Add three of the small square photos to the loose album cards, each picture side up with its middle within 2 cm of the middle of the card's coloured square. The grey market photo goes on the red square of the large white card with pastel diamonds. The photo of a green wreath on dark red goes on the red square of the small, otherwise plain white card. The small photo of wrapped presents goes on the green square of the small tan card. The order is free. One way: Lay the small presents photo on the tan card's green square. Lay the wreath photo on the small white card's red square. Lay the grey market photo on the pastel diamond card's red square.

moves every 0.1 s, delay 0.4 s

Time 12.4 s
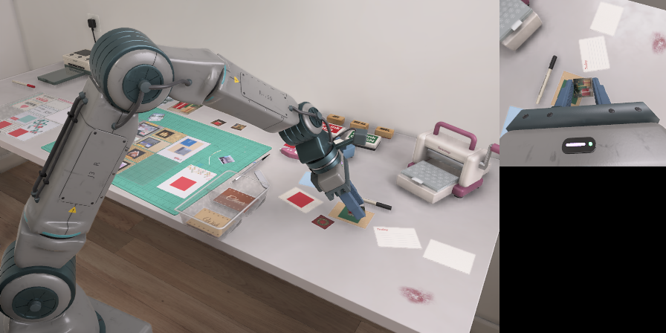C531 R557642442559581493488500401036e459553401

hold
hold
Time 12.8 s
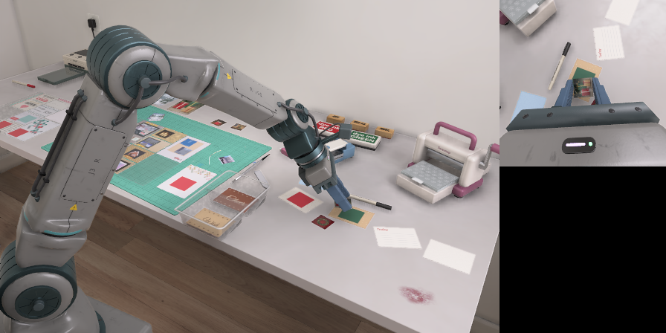C531 R552644449559581495492500400036e457553403

R520515498
R517516498
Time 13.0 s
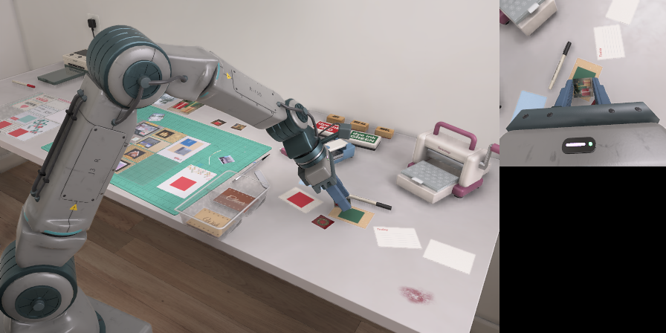C531 R552644449559581495492500400036e457553404

R506510499500500500500
R500507500
R500506500
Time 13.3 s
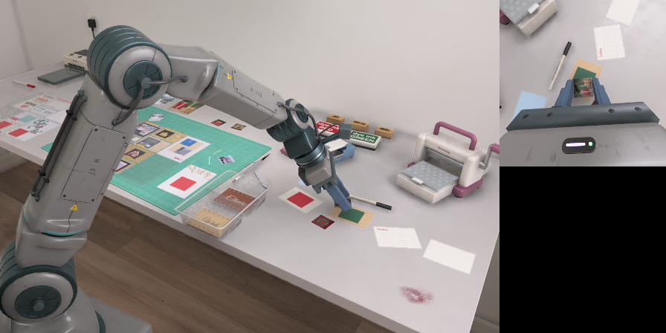C531 R553645449559581495492500400036e459554404

hold
hold
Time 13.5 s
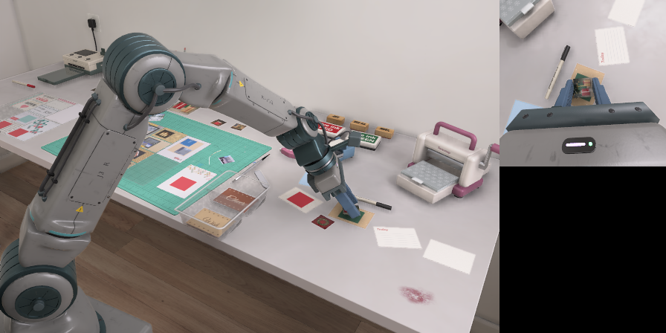C531 R558648449559581495491500400036e462557405

R500502500500500501513
R500501500
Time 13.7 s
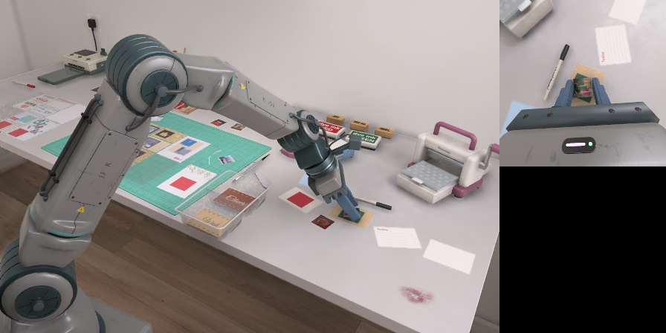C531 R558650449559581495491500400036e463557405

R500500501500499500500
R500497501500496500500
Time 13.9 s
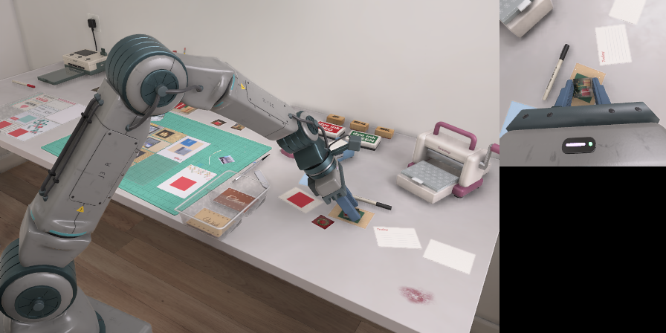C531 R558650449559581495491500400036e463557406

R499491500500490500500
R497486499499485500500
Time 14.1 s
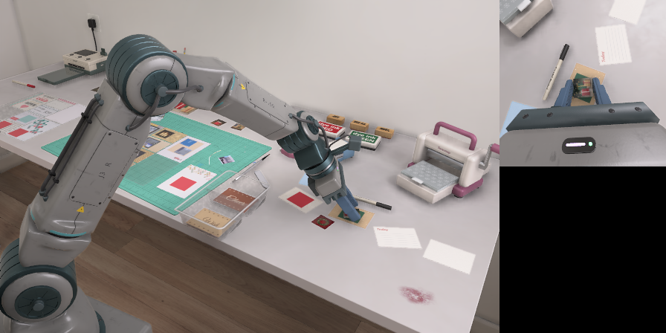C531 R558650449558581495491500400048e463557405

R494484498499482501500
R491484497499482501500
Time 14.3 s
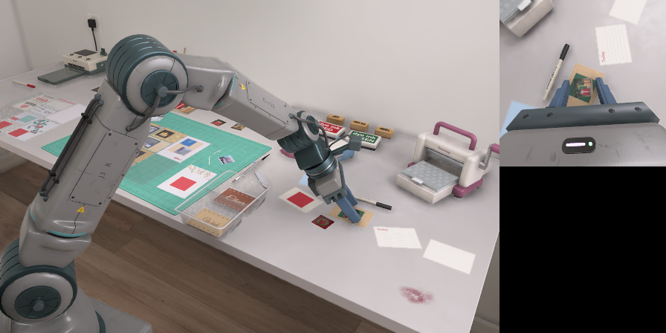C531 R558650449559581496492500400049e463557405

R488487495500482501500
R484492495500482501500
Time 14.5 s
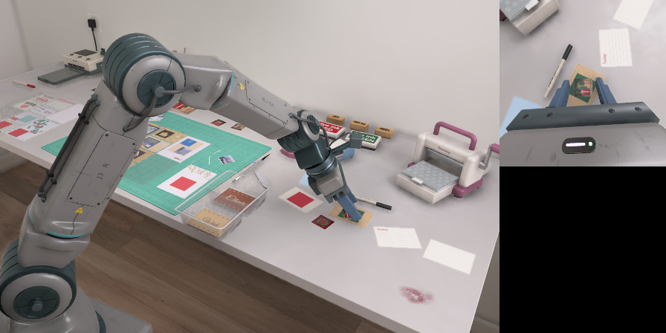C531 R558648449559581501501500400049e462556403

R483496492500482501500
R482499492499481501500
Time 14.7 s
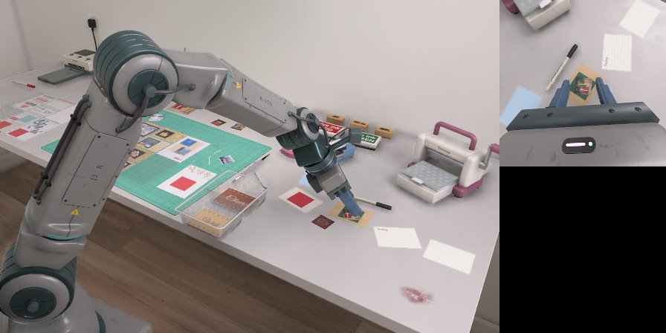C531 R556644448558581508514499401049e461554399

R482503492499481501500e500499466
R482506493500482501500e505503462
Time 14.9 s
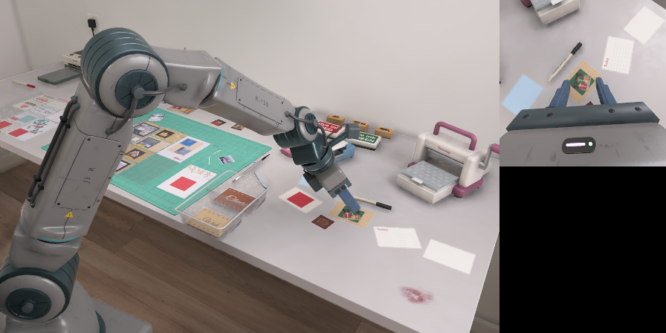C531 R553642447556582515527499404049e459552394

R484508494500482502500e509507460
R486508495499482502500e513512461
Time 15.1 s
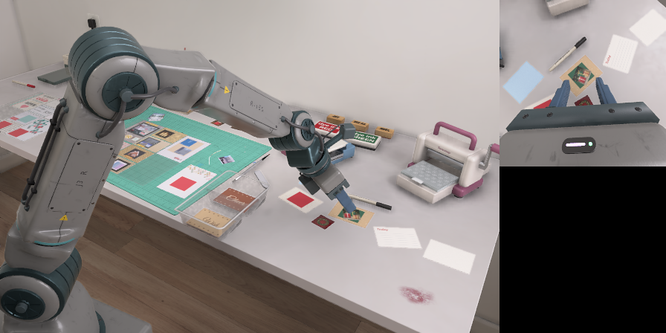C531 R550641446553582522539499408049e457551388

R490508496499485501500e515514464
R494507498500489500500e514514470
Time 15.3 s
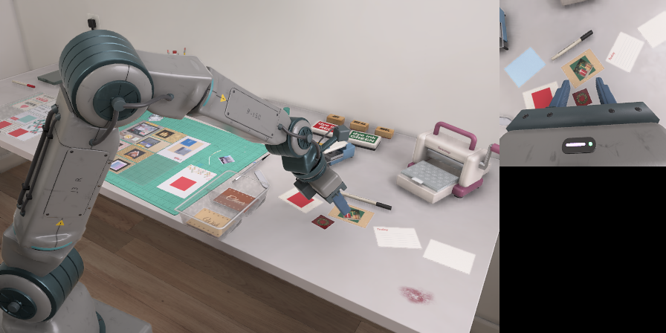C531 R546642444549582528551499414049e456550382

R497505500501493500500e510510482
R499502500e504505493
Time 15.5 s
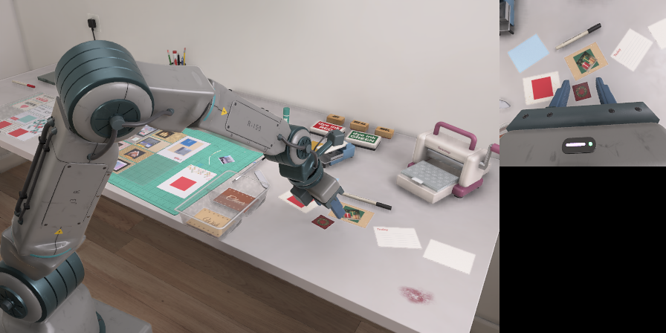C531 R543643443544583534562500421049e458551374

Re501501499
hold
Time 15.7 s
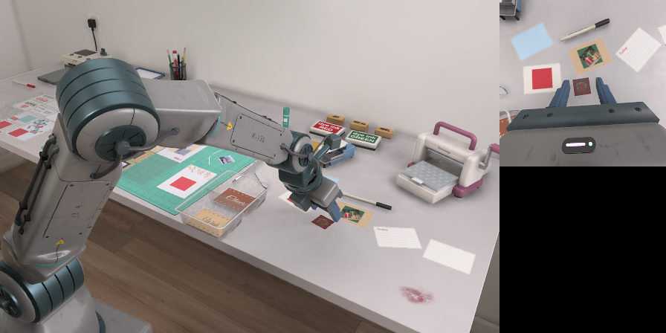C531 R541645442540583538569499428049e460554366

R500501501500500500495
R501506504e508505500
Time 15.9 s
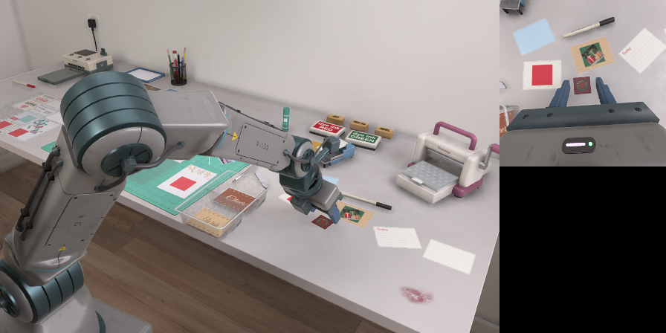C531 R540646442539583540572500431049e463556362

R503510506500499501500e513509498
R503511505e513509497
R501508502e508506497
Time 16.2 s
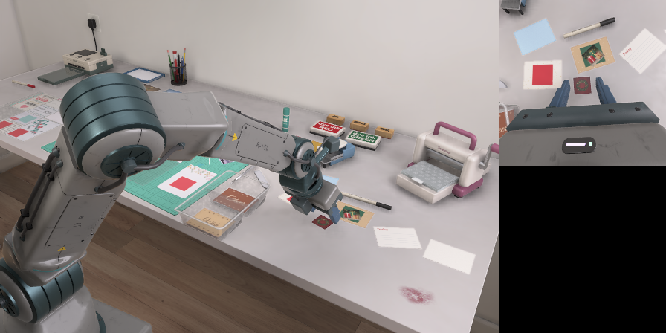C531 R540645442539583540572500431049e463556362

R499506501e505504497
R500505500e504504498
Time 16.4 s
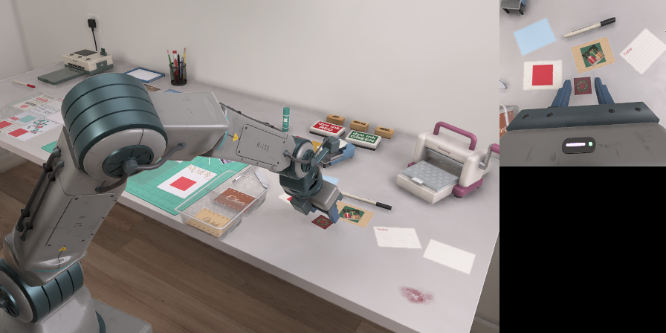C531 R540646443539583540572500431044e464557362

R500506500e503503499
R500506500499500500500e502502501
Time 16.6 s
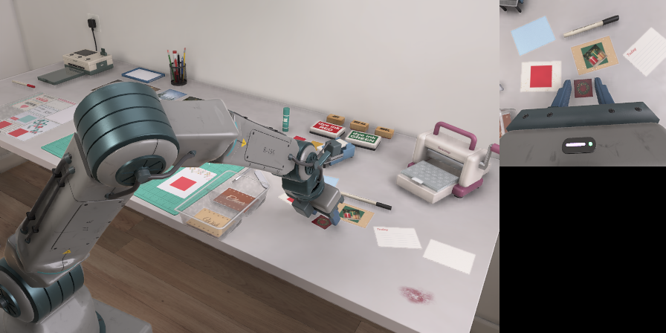C531 R541649444538583541573501431044e467559361

hold
hold
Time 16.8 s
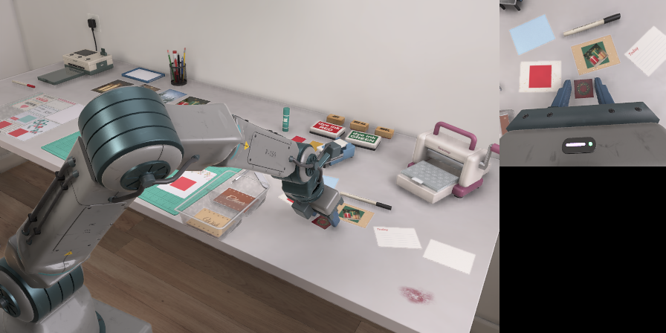C531 R541650444538583541573500432043e468560360

hold
R500506500499500501500e504503498
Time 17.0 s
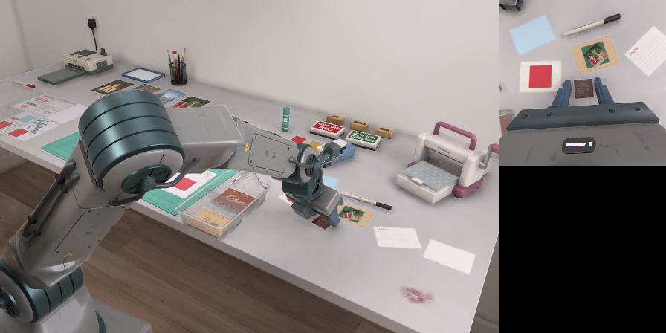C531 R541650444538583541573501432044e468561360

Re504504497
hold
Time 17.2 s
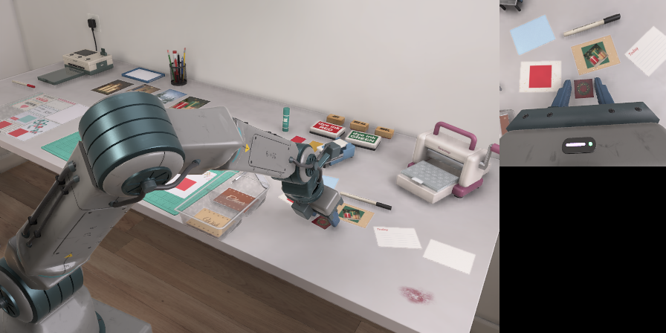C531 R541650444538583541573501432044e468561359

hold
hold
R500504500499500500492
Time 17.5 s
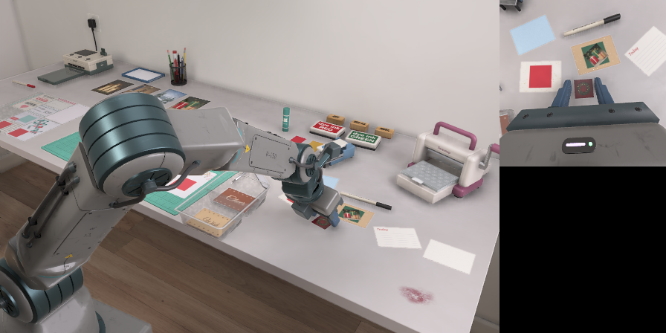C531 R541650444538583541573501432043e469561359

R500502500e502502497
Re503503497
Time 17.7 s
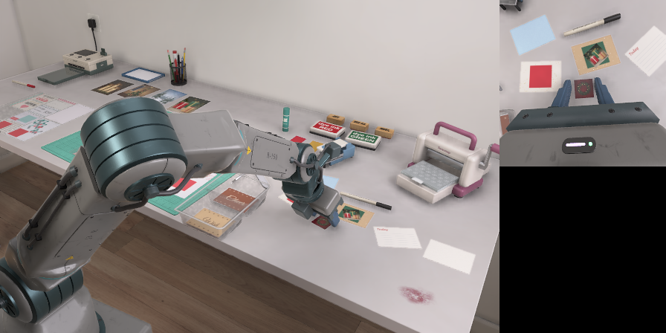C531 R541650444538583541573501432043e469562358

R501501499
R500497500
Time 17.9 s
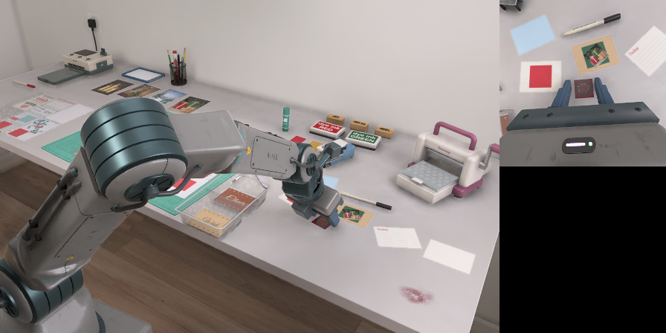C531 R541650444538583541573501432043e469562358

R500492500e500501495
R498485502500500500500e500503491
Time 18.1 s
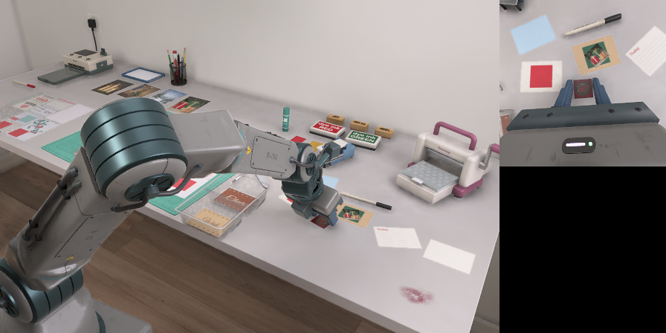C531 R541649444538583541573501432037e469562358

R498482504e501504491
R498488504e501503495
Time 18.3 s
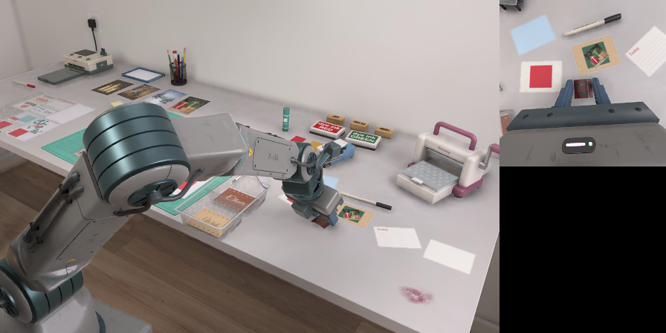C531 R541649444538583541573501432036e470563357

hold
R500500500
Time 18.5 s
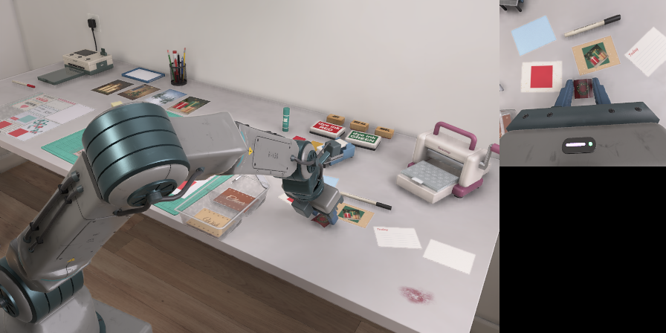C531 R541648444538583541573501432036e470563356

hold
R500499501
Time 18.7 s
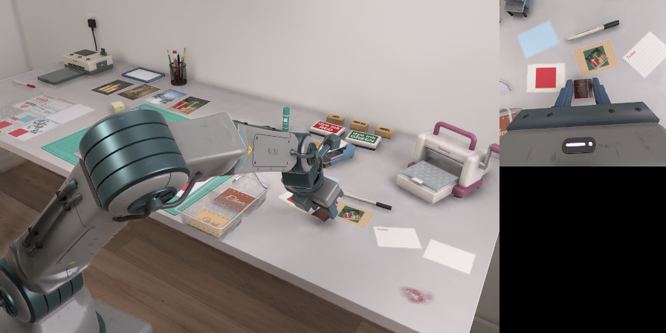C531 R540644445537583541573501432036e470564354

R498495503
R494492506
